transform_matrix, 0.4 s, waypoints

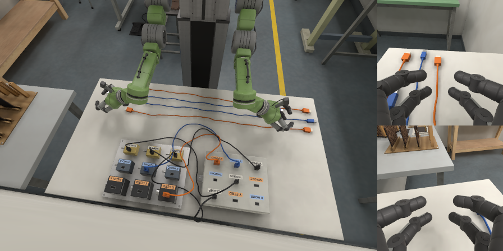R 437 -413 907, -13 -85 -50, -99 15 0, 35, tips 18 -26 131, 18 26 131, -18 21 146, -18 -21 146. L 441 418 905, -2 86 -51, 100 3 1, 36, tips 18 26 130, 18 -26 131, -18 -21 147, -18 21 146. Base. Camera 865 68 1580, -46 -9 -89, -14 99 -3
right matrix: -0.080 -0.988 -0.131 0.437 -0.498 0.153 -0.854 -0.413 0.864 -0.003 -0.504 0.907; gripper: 0.035; thumb: 0.018 -0.026 0.131; index: 0.018 0.026 0.131; middle: -0.018 0.021 0.146; ring: -0.018 -0.021 0.146
left matrix: -0.023 1.000 -0.020 0.441 0.512 0.029 0.858 0.418 0.859 0.009 -0.513 0.905; gripper: 0.036; thumb: 0.018 0.026 0.130; index: 0.018 -0.026 0.131; middle: -0.018 -0.021 0.147; ring: -0.018 0.021 0.146
base: 0.000 0.000 0.000

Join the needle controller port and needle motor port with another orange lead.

right matrix: -0.073 -0.989 -0.128 0.424 -0.494 0.147 -0.857 -0.420 0.866 0.001 -0.499 0.878; gripper: 0.036; middle: -0.018 0.022 0.146; ring: -0.018 -0.022 0.146
left matrix: -0.009 1.000 -0.016 0.432 0.504 0.018 0.864 0.424 0.864 0.000 -0.504 0.875; thumb: 0.018 0.026 0.131; ring: -0.018 0.022 0.147
